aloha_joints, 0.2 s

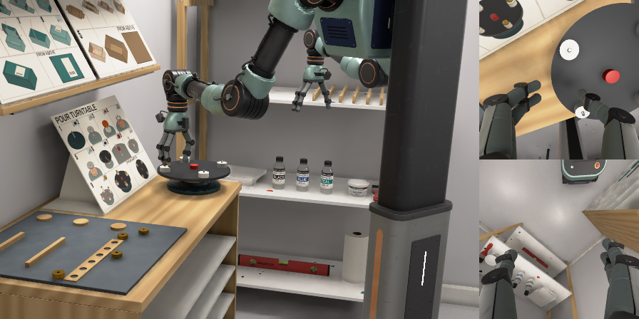R joints 36 3 74 3 -110 -91, 595 -273 223, 0 1 -100, 0 100 1, 126, tips 0 -75 146, 12 74 147, -12 74 147. L joints 19 11 78 11 -97 103, 524 310 114, 0 1 -100, 26 -97 -1, 56, tips 0 37 146, 12 -36 146, -12 -36 147. Torso joints 936. Base. Camera -1119 1210 595, 80 -55 -25, -56 -83 3
[0.327, 0.199, 1.365, 0.188, -1.687, 1.792, 0.44, 0.000, 0.037, 0.146, 0.012, -0.036, 0.146, -0.012, -0.036, 0.147, 0.624, 0.056, 1.298, 0.049, -1.921, -1.588, 1.00, 0.000, -0.075, 0.146, 0.012, 0.074, 0.147, -0.012, 0.074, 0.147, 0.936, 0.000, 0.000, 0.000]

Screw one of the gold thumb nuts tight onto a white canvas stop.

[0.320, 0.210, 1.372, 0.202, -1.686, 1.792, 0.44, 0.000, 0.037, 0.146, 0.012, -0.035, 0.146, -0.012, -0.036, 0.147, 0.618, 0.047, 1.314, 0.038, -1.929, -1.586, 1.00, 0.000, -0.075, 0.146, 0.012, 0.074, 0.147, -0.012, 0.074, 0.147, 0.936, -0.016, 0.038, 0.081]
